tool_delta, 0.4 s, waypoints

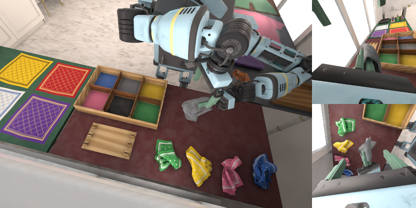R 205 400 302, 2 100 1, -23 0 97, 110. L 234 501 307, -96 18 -23, -12 48 87, 4. Base. Camera 793, 7 86 51, 100 -9 0

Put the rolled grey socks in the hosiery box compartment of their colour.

R500500501501500500500 L500500500500500436496 B499500500
